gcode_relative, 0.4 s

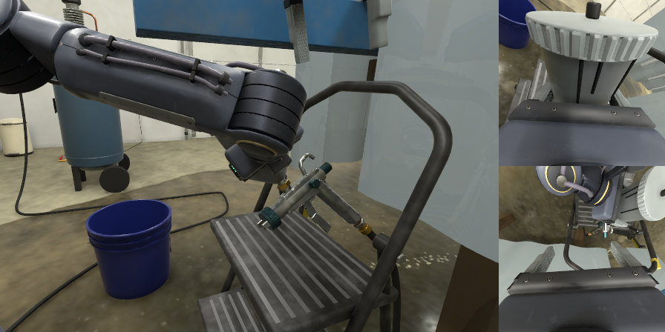R 443 -391 848, 14 -19 -97, 59 80 -7, 110. L 513 -278 669, 84 30 -46, 53 -62 57, 87. Camera 62 -433 802, 89 36 -29, 38 -92 2

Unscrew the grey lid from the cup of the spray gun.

T1 G91 G1 X-17.5 Y73.3 Z30.6 A-1.2 B-4.3 C-8.8 S110.0
T2 G91 G1 X-32.7 Y-16.4 Z48.6 A17.3 B-6.5 C-5.8 S77.2
